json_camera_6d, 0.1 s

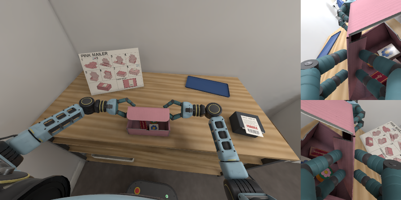R 84 48 566, -96 -2 29, 5 -100 6, 15, tips 18 -20 129, 19 11 129, -19 11 129, -19 -16 130. L -95 40 574, 97 5 23, -4 100 -7, 14, tips 18 19 128, 19 -11 129, -19 -11 129, -19 15 130. Base. Head 8 48. Camera 1395, 0 -67 -74
{"right": {"position": [0.084, 0.048, 0.566], "rotation": [-0.291, -0.074, -0.954, 0.045, -0.997, 0.063], "gripper": 0.015, "thumb": [0.018, -0.020, 0.129], "index": [0.019, 0.011, 0.129], "middle": [-0.019, 0.011, 0.129], "ring": [-0.019, -0.016, 0.130]}, "left": {"position": [-0.095, 0.040, 0.574], "rotation": [0.236, -0.059, -0.970, -0.037, 0.997, -0.069], "gripper": 0.014, "thumb": [0.018, 0.019, 0.128], "index": [0.019, -0.011, 0.129], "middle": [-0.019, -0.011, 0.129], "ring": [-0.019, 0.015, 0.130]}, "base": [0.000, 0.000, 0.000], "head": [0.139, 0.837]}

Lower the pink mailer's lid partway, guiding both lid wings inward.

{"right": {"position": [0.089, 0.049, 0.566], "rotation": [-0.290, -0.073, -0.954, 0.045, -0.997, 0.063], "gripper": 0.001, "thumb": [0.018, -0.020, 0.129], "index": [0.019, 0.008, 0.128], "middle": [-0.019, 0.010, 0.128], "ring": [-0.019, -0.015, 0.130]}, "left": {"position": [-0.100, 0.041, 0.574], "rotation": [0.235, -0.058, -0.970, -0.037, 0.997, -0.068], "gripper": 0.000, "thumb": [0.018, 0.018, 0.128], "index": [0.019, -0.007, 0.127], "middle": [-0.019, -0.010, 0.128], "ring": [-0.019, 0.014, 0.130]}, "base": [0.000, 0.000, 0.000], "head": [0.138, 0.837]}
